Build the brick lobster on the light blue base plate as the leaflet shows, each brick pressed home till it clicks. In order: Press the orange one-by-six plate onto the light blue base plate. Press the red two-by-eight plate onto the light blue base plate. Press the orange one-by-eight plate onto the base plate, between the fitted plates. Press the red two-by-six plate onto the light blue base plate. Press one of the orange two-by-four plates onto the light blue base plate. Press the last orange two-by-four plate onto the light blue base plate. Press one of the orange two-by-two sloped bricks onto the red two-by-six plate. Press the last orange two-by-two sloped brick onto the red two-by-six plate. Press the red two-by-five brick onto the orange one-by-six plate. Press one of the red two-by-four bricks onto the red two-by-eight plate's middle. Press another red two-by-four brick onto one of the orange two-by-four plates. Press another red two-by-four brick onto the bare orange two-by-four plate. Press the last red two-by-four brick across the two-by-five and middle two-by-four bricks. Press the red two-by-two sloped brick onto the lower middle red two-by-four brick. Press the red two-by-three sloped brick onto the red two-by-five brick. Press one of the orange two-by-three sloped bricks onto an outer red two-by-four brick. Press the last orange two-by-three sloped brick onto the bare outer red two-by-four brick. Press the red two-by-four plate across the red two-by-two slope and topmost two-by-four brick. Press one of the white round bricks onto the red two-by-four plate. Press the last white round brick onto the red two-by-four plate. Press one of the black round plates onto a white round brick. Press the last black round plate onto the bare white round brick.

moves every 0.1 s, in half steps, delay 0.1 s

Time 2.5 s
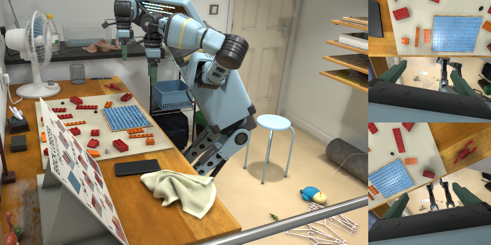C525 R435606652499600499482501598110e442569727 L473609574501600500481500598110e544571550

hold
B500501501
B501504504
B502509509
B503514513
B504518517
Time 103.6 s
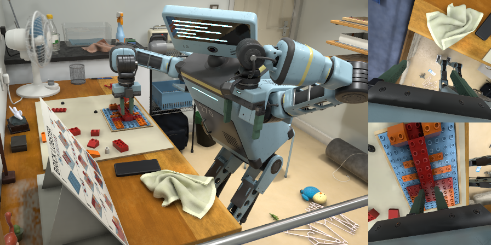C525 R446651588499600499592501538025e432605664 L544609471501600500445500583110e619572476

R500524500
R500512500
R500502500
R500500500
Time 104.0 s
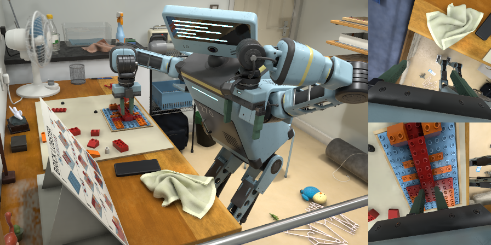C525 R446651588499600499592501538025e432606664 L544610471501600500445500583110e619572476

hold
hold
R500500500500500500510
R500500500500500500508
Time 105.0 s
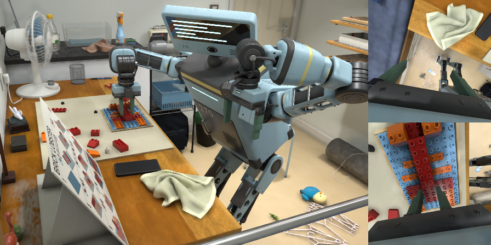C525 R446651588500600499592501538033e432606664 L544609471501600500445500583110e619572476

R490460556500518500500
R485470585500528500500
R482480600500534500500
R482488603500536500500
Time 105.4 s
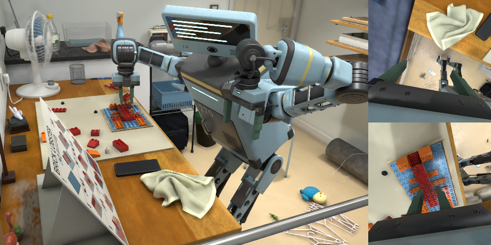C525 R443643603499600498597501523033e437605675 L544609471501600500445500583110e619572476

R483494605502536499500
R482498606502536499500
R482504606502536499500
R483508605501534502500
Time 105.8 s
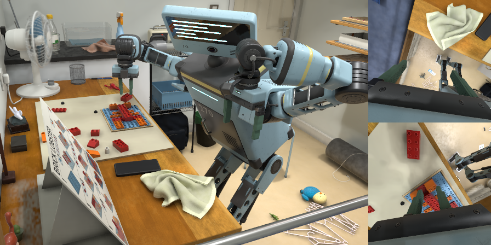C525 R440642625500600498600500495033e450610696 L544609471501600500445500583110e619572476

R484512599501534502500
R485516591502532499500e566530552
R489520570502524499500e552526538
R491524547501516502500e540518525
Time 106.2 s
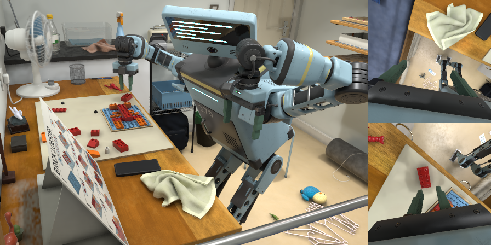C525 R436645646500600499596500471033e466617710 L544610471501600500445500583110e619572476

R496524524e524512514 Le502498499
R499522508
R499512498500500500500
hold
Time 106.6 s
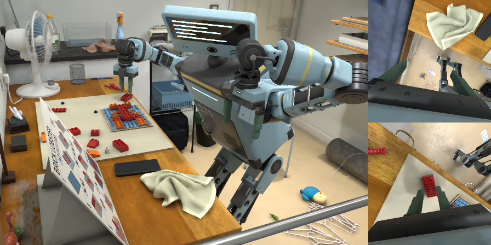C525 R436650651499600499594501467033e473620714 L544609471501600500445500583110e619572476

R500500500
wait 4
R502508499
R502516499
R500518500
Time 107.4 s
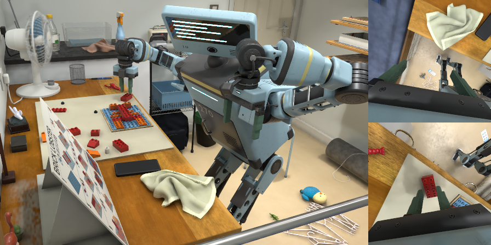C525 R436651651499600499594501467033e473620714 L544609471501600500445500583110e619572476

R500516500
R500512500
R500508500
hold
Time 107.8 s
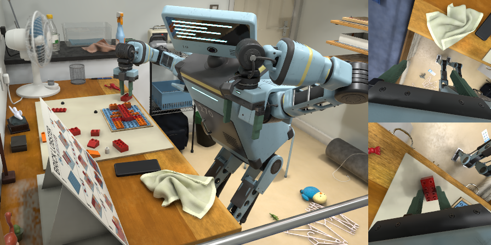C525 R436654651499600499594501467033e474620714 L544609471501600500445500583110e619572476

hold
R500500500500500500467
hold
hold
